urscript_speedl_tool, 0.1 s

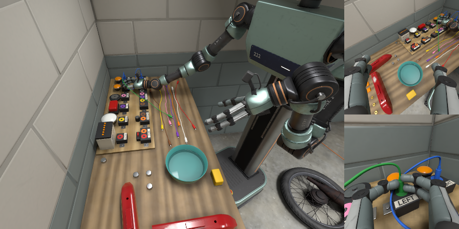R -317 647 1015, -97 11 20, 20 3 98, 3, tips 0 -12 130, 12 6 131, -12 9 133. L 144 346 387, -76 61 22, 42 22 88, 126, tips 0 75 145, 12 -74 147, -12 -74 147. Base. Camera 710, 2 67 74, 100 -2 0

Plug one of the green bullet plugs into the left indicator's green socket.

speedl(in_tool([0.008, -0.003, 0.004, 0.00, 0.00, 0.00]), a=5) # right
rq_move(255) # right
set_thumb([0.000, 0.000, 0.000]) # right
set_index([0.000, 0.000, 0.000]) # right
set_middle([0.000, 0.000, 0.000]) # right
speedl(in_tool([0.002, 0.002, 0.002, 0.00, 0.00, 0.00]), a=5) # left
rq_move(0) # left
set_thumb([0.000, 0.000, 0.000]) # left
set_index([0.000, 0.000, 0.000]) # left
set_middle([0.000, 0.000, 0.000]) # left
set_base([0.000, 0.000, 0.00])
